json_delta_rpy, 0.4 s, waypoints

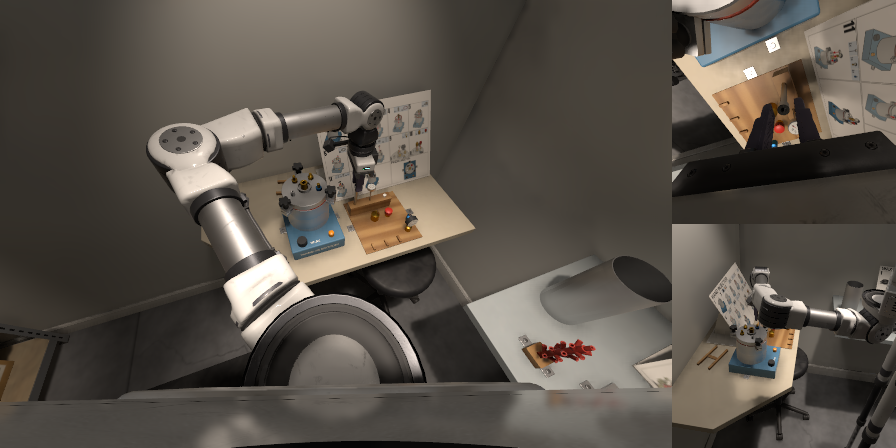R 733 -75 136, -1 0 -100, 98 18 -1, 27. Base. Head -1 55. Camera 242 -1 624, 57 -1 -82, -2 -100 0

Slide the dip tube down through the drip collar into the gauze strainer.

{"arm": {"position": {"x": 0.2, "y": 0.4, "z": 0.3}, "rotation": {"roll": 0.4, "pitch": 0.0, "yaw": -0.2}, "grip": 0.00}, "base": {"forward": 0.0, "left": 0.2, "turn_left": 0.0}, "head": {"pan": -0.1, "tilt": 0.0}}
